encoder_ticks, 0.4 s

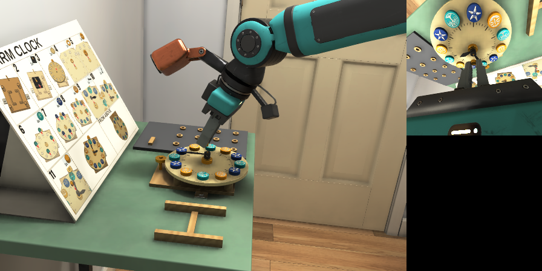R joints 31 -4 116 6 44 -15, 605 -304 86, 38 -14 -91, 34 94 0, 11. Camera 602 520 439, 1 -92 -39, -100 -4 6
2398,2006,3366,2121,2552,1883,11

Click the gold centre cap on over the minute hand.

2395,2001,3373,2120,2552,1885,6
